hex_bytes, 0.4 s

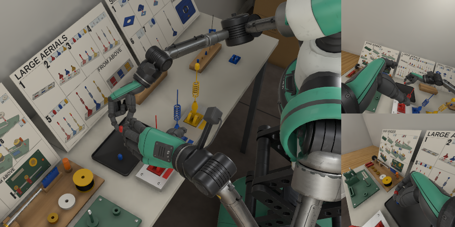R -146 933 760, -3 75 -66, -100 0 3, 0, tips 15 36 124, 16 58 125, 7 44 63, -10 41 57, -22 41 52. L -33 710 575, -4 57 82, 98 17 -6, 96, tips 15 12 123, 21 -106 124, 4 -106 125, -13 -107 122, -28 -104 102. Base. Camera 1081, 0 76 65, 100 0 0

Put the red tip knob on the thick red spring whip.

ADE5C15A77417FC8D3FFF80080080080080080080180E7FC7FF8257EA7FB8107F1800800800800800800000800800800800800800800800800800800800800800800800800800
